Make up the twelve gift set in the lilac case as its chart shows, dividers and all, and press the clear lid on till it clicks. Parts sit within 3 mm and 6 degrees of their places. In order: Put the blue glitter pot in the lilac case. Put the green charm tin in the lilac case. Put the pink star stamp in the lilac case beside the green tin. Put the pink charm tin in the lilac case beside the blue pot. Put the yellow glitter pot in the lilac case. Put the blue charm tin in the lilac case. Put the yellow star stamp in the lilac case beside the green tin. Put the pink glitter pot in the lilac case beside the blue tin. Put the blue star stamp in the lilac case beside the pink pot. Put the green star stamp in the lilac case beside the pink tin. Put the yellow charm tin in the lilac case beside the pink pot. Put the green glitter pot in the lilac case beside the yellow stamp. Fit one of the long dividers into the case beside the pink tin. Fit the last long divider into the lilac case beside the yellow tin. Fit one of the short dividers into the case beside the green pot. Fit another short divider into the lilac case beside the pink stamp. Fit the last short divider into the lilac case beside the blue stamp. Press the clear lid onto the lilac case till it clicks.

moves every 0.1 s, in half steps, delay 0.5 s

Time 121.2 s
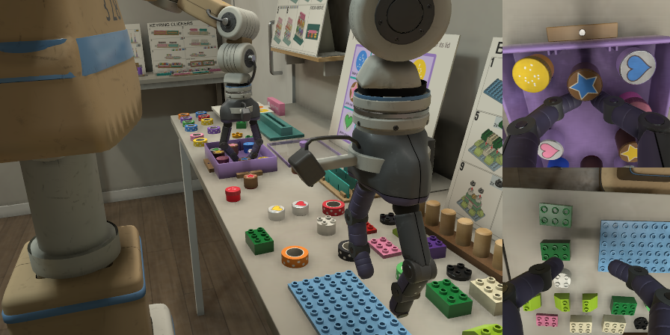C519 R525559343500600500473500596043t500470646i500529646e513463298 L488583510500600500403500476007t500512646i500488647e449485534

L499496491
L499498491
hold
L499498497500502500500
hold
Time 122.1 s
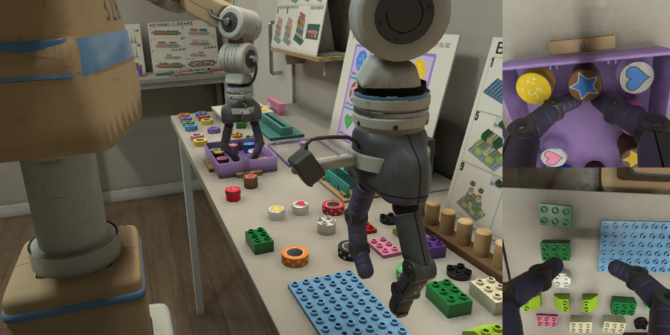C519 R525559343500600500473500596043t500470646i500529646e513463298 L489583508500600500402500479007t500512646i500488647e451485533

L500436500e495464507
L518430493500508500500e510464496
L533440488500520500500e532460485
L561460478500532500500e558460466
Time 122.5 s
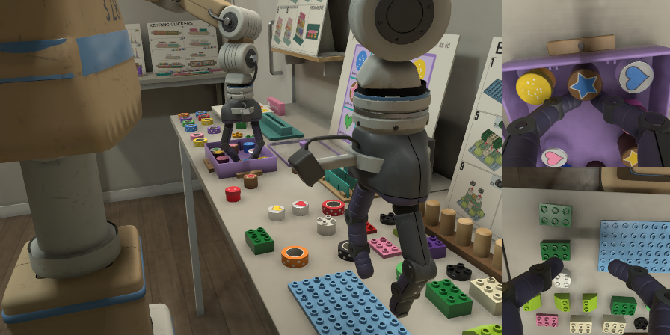C519 R525559343500600500473500596043t500470646i500529646e513463298 L489581508500600500402500479007t500512646i500488647e451484534

L581484473502542501500
L599492466500552500500
L603498463500556500500
L587498470501548498500
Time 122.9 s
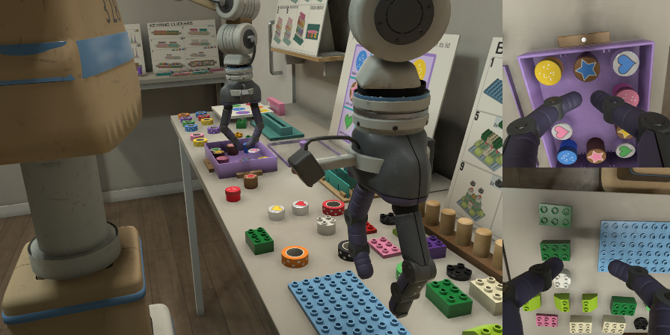C519 R525559343500600500474500596043t500470646i500529646e513463298 L491569508500600500401500483007t500512646i500488647e452476534

L560496477501534498500
L529496488501518498500
hold
hold
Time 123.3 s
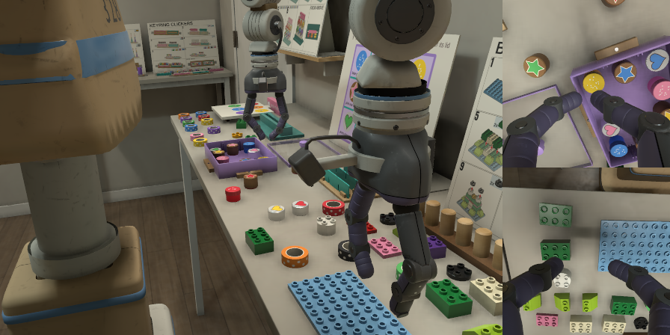C519 R525559343500600500474500596043t500470646i500529646e513463298 L509566502500600500401500515007t500512646i500488647e468473521

L497498501
hold
hold
hold
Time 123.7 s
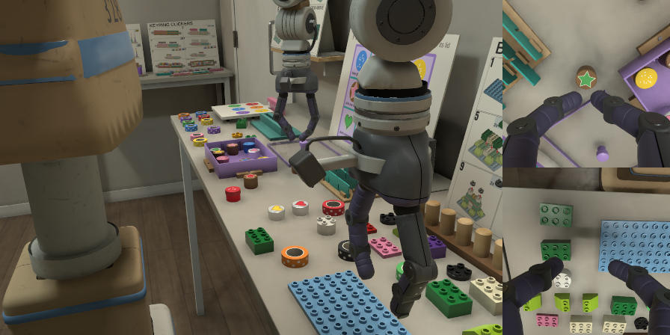C519 R525559343500600500473500596043t500470646i500529646e513463297 L520566498500600500406500535007t500512646i500488647e474473514

hold
L495498502
L494500504
hold
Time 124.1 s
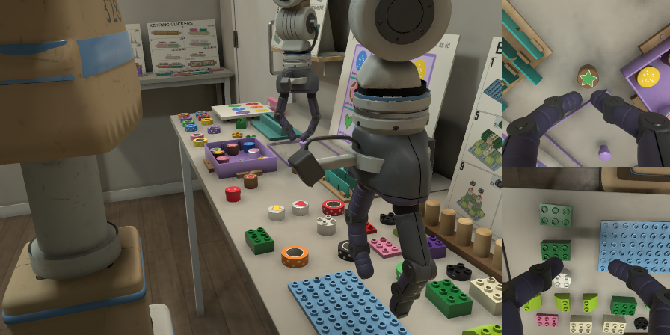C519 R525559343500600500474500596043t500470646i500529646e513463297 L520566498500600500406500535007t500512646i500488647e474473514

L496498500
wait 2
L497516501t500512500i500488500
L497536503t500518500i500482500
L495548502
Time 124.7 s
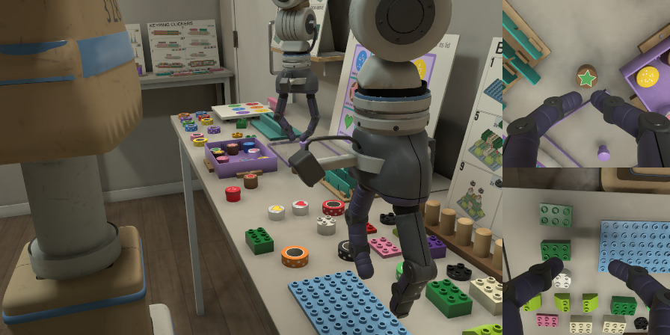C519 R525559343500600500474500596043t500470646i500529646e513463297 L520566498500600500406500535007t500512646i500488647e474473514

L496544500
L496538498
L497530501
L497526501
L497522501
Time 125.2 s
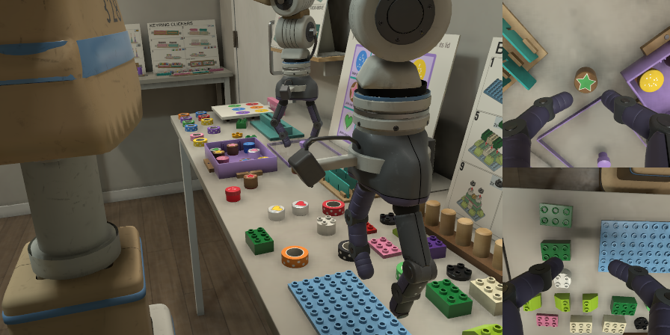C519 R525559343500600500474500596043t500470646i500529646e513463297 L520573499500600500406500535038t500528646i500474647e474477513

L496514500
hold
L498498499
hold
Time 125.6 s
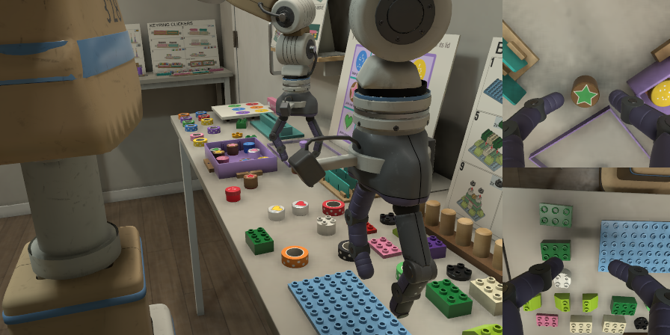C519 R525559343500600500473500596043t500470646i500529646e513463297 L520580498500600500406500535043t500530646i500470647e475482512

Lt500495500i500505500
hold
Lt500495500i500505500
Lt500495500i500505500
Lt500495500i500505500
Lt500495500i500505500
